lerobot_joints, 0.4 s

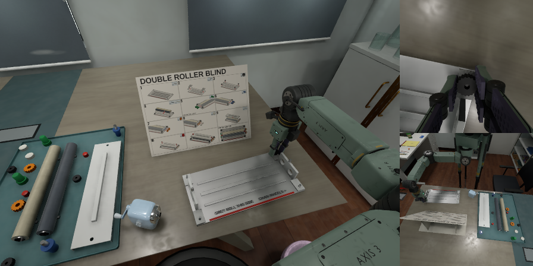R joints 73 91 -92 88 -89 88 -16, 722 -272 781, 0 0 -100, 52 -85 0, 21. Torso joints 614. Base. Head 2 45. Camera 237 3 1346, 71 2 -70, 3 -100 0
{"j1.pos": 73.0, "j2.pos": 91.2, "j3.pos": -92.1, "j4.pos": 88.4, "j5.pos": -88.7, "j6.pos": 87.8, "j7.pos": -16.3, "grip.pos": 18, "t1.pos": 613.6, "forward.pos": 0.0, "left.pos": 0.0, "turn_left.pos": 0.0, "pan.pos": 1.8, "tilt.pos": 44.7}

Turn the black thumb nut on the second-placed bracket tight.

{"j1.pos": 73.0, "j2.pos": 91.6, "j3.pos": -92.4, "j4.pos": 88.4, "j5.pos": -88.3, "j6.pos": 87.5, "j7.pos": -9.3, "grip.pos": 24, "t1.pos": 613.6, "forward.pos": 0.0, "left.pos": -0.1, "turn_left.pos": 0.0, "pan.pos": 1.9, "tilt.pos": 44.8}
